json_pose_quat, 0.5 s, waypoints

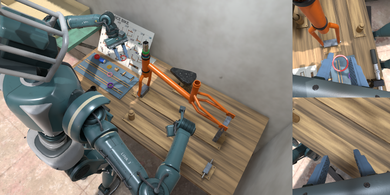R 317 -426 198, 26 26 -93, 71 -70 0, 54. L 468 24 302, -9 -47 -88, -93 36 -10, 34. Base. Camera -114 -582 1106, 45 35 -82, 61 -79 0
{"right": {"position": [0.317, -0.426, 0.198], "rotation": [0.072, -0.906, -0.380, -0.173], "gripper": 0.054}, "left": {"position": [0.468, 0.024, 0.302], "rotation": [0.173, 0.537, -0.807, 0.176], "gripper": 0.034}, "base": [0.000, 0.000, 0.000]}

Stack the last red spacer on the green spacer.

{"left": {"position": [0.480, -0.027, 0.424], "rotation": [0.169, 0.743, -0.600, 0.242], "gripper": 0.028}}
